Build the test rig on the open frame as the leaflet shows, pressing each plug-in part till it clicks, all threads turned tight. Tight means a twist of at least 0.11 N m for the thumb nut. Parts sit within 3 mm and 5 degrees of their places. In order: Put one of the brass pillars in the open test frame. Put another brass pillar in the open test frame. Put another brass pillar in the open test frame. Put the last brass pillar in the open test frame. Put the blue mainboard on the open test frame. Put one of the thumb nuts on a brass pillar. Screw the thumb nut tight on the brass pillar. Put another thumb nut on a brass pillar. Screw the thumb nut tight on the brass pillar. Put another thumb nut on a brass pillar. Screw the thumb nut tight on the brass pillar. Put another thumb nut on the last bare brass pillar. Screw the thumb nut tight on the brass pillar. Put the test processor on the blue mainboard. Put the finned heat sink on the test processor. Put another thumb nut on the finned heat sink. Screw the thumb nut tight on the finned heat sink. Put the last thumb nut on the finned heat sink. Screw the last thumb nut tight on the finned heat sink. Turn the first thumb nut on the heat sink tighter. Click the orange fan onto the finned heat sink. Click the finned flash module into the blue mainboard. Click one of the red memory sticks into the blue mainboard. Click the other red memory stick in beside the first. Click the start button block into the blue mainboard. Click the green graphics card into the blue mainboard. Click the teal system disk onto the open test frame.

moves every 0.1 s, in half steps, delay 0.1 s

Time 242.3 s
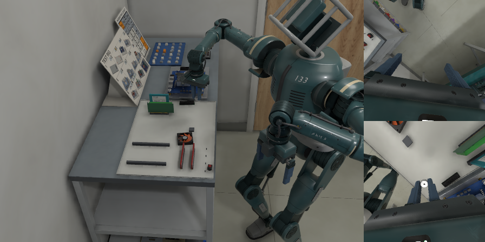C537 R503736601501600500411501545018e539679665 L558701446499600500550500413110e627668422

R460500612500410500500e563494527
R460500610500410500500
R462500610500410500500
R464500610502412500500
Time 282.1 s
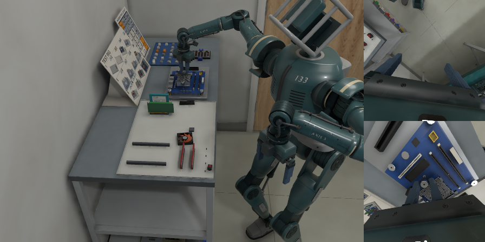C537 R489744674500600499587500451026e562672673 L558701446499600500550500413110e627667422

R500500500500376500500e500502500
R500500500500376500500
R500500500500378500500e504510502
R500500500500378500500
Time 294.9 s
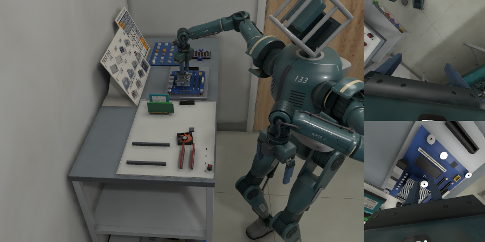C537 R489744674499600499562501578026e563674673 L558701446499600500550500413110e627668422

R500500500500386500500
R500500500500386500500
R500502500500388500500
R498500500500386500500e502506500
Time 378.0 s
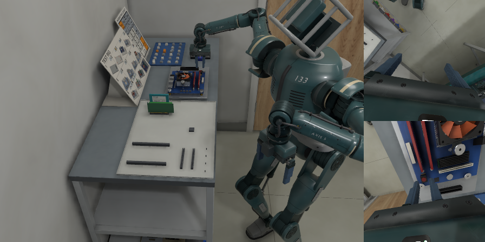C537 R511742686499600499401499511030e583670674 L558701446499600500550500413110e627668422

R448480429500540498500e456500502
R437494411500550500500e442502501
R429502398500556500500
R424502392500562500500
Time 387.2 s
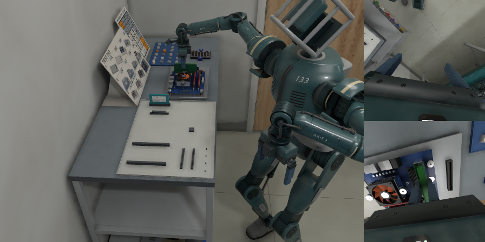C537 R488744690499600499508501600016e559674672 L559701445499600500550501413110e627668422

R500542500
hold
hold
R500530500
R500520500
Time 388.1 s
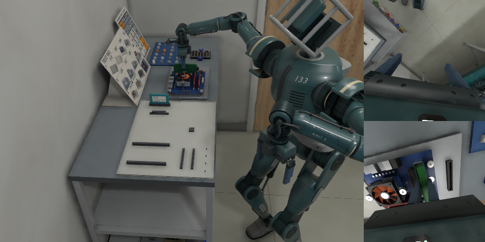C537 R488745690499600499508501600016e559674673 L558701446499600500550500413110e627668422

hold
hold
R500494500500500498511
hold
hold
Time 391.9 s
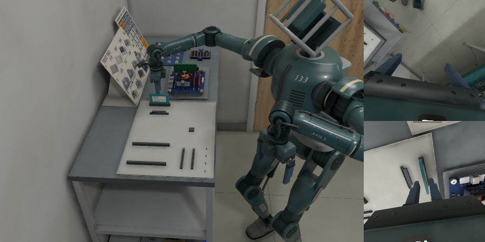C537 R456742624500600499508501600024e525684655 L558701446499600500550500413110e627667421

R500538500
R500528500
R500518500
R500508500
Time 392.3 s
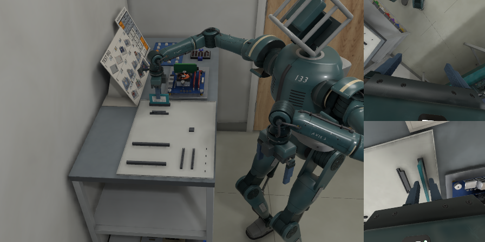C537 R456749624500600499508501600024e524685655 L558701446499600500550500413110e627667421

R500504500
hold
R500500500500500500476
hold
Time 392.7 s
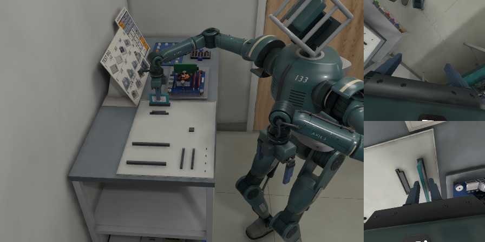C537 R456751624500600499508501600024e524686655 L558701446499600500550500413110e627667421

hold
R500500500
hold
hold
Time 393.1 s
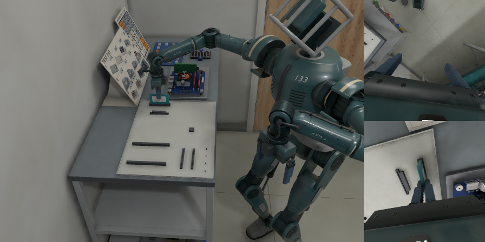C537 R456751624500600499508501600006e524686655 L558701446499600500550500413110e627667421

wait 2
R500490500
R500476500
R500452502
R502432506
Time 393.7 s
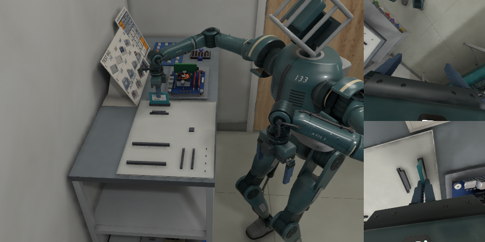C537 R456747624500600499508501600006e525685655 L558701446499600500550500413110e627667421

R509416522
R518412539
R527424561
R536444578
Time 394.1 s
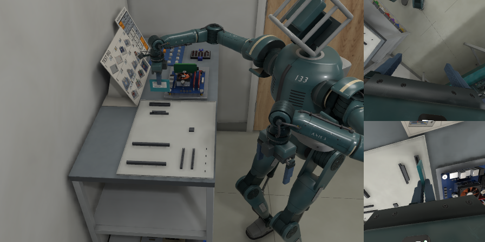C537 R458732629500600499508501600006e528682658 L558701446499600500550500413110e627667422

R545466596e558484541
R550484610e568488542
R552496615e568488536
R552500615e566490531
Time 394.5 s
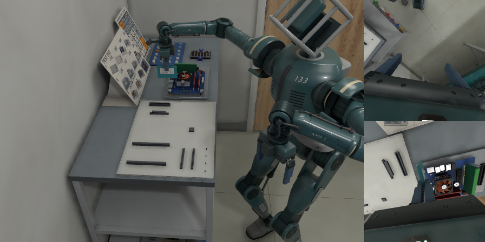C537 R469724651500600499508501600006e540678666 L558701446499600500550500413110e627668422

R552500615
R552500615
R552500615
R552500615
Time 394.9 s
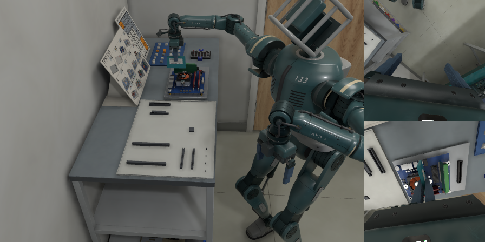C537 R480724676500600499508501600006e553676671 L558701446499600500550500413110e627668422

R552504611e534500508
R550512606e528504505
R543530594e516506503
R534550576
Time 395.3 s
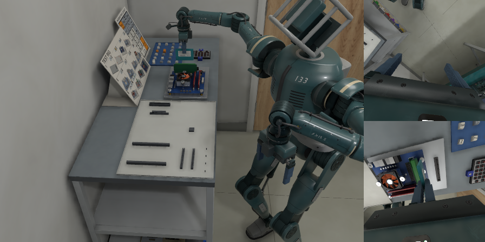C537 R490725696499600498508502600006e561675673 L558701446499600500550500413110e627668422

R523564553
R516568535
R509552518
R502532506
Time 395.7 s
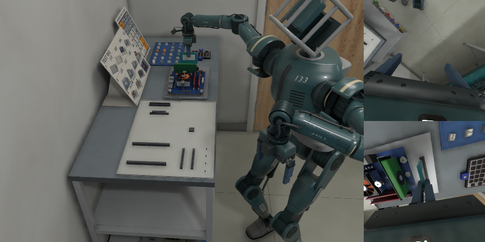C537 R495738709500600499508502600006e561677673 L558701446499600500550500413110e627667422

R500514500
R500506498
hold
R500500500
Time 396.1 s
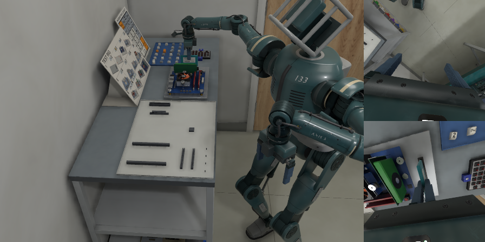C537 R496743709499600499508501600006e561678673 L558701446499600500550500413110e627667422

hold
hold
hold
R500504498500500502500
R500508498
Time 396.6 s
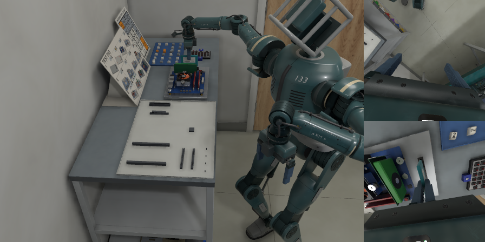C537 R496743709499600499508501600006e561678673 L558701446499600500550500413110e627667422

R500510500
R500510500
R500508500
R500506500
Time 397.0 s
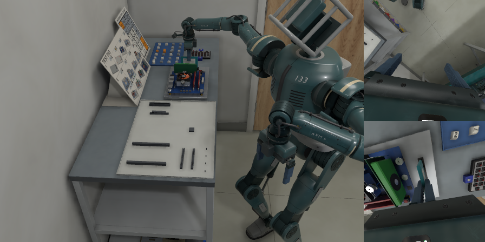C537 R496745709499600499508501600006e561678673 L558701446499600500550500413110e627667422

R500506500
R500508500
hold
hold
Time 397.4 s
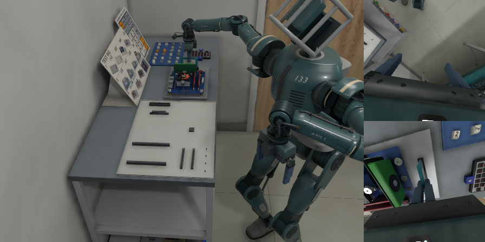C537 R496746709499600499508501600006e561679673 L558701446499600500550500413110e627667422

hold
R500504500
R500510500
R500516500
R500518500
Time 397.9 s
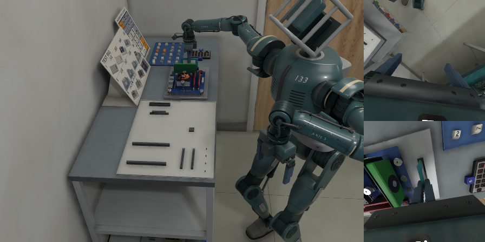C537 R496747709499600499508501600006e560679673 L558701446499600500550500413110e627667422

R500522500e498512502
R500530500
R500536500
R500538500
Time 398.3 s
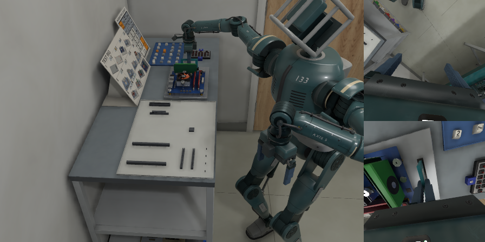C537 R496748709499600499508501600006e559680673 L559701445499600500550500413110e627667422

R500540500
hold
hold
R500530500
R500520500
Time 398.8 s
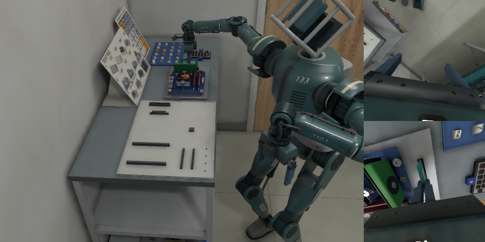C537 R495748709498600499508501600006e559680673 L559701445499600500550501413110e627668422

R500510500
R500500500
R500496500
R500494500
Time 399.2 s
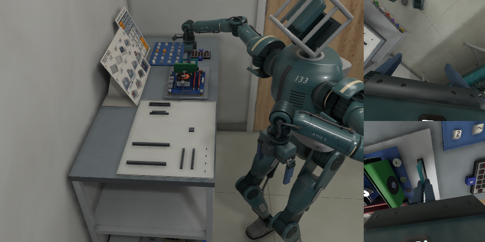C537 R495748709498600499508501600006e560680673 L558701446499600500550500413110e627668422

hold
hold
R500494500500500500512
hold
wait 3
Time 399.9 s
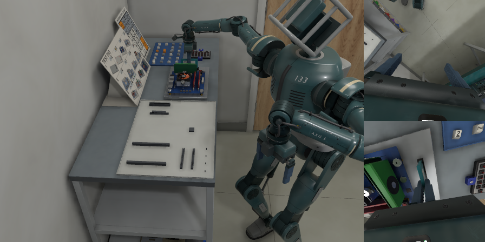C537 R495748709498600499508501600006e561679673 L558701446499600500550500413110e627667422

hold
hold
hold
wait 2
R502490500
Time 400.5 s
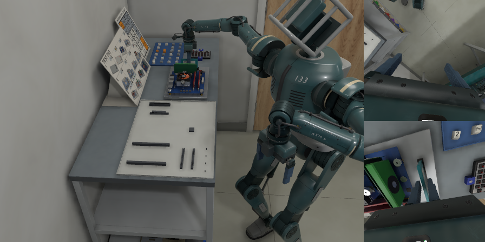C537 R495747709498600499508501600018e561679673 L558701446499600500550500413110e627668422

R500476500
R500452498
R500432492500500500540
R497416480500500500540e508486504
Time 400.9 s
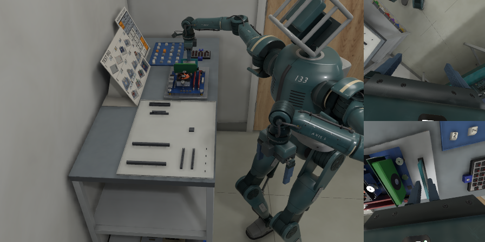C537 R495742709498600499508501600018e561678673 L558701446499600500550500413110e627668422

R492408466500500500540e508484502
R489406450500500498540e504482500
R489412437500500498540e502488500
R486428429500500498534e502490498
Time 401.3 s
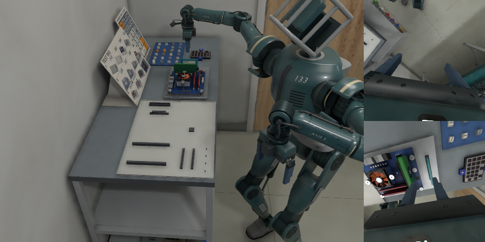C537 R494723703499600499508501600045e564674673 L558701446499600500550500413110e627668422

R486448431
R489476444498498498500
R492498458498498500500
R497514476
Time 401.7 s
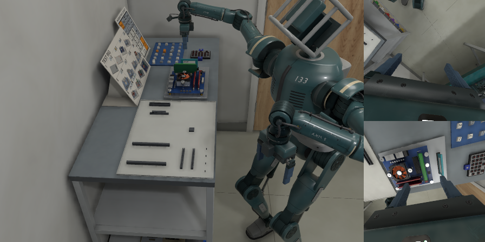C537 R492711690499600500507500600077e563672673 L558701446499600500550500413110e627668422

R499518490
R498514498
hold
R500502500
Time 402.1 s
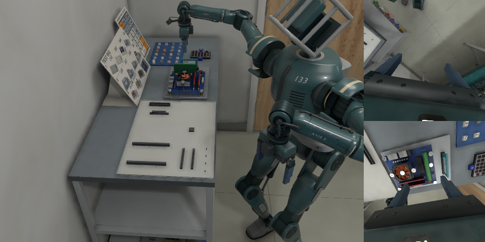C537 R491714686500600499507501600079e564673673 L558701446499600500550500413110e627668422

R500502500
hold
hold
R500500500
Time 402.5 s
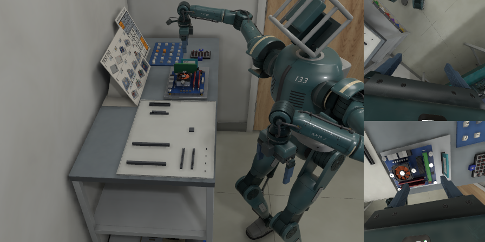C537 R491714686500600499507501600079e564673673 L558701446499600500550500413110e627668422

hold
hold
hold
hold
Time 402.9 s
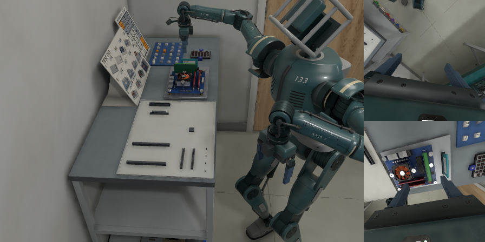C537 R491714686500600499507501600079e564673673 L558701446499600500550500413110e627668422

hold
hold
hold
hold
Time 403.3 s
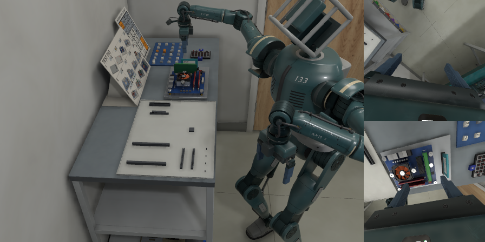C537 R491714686500600499507501600079e564673673 L558701446499600500550500413110e627668422

done
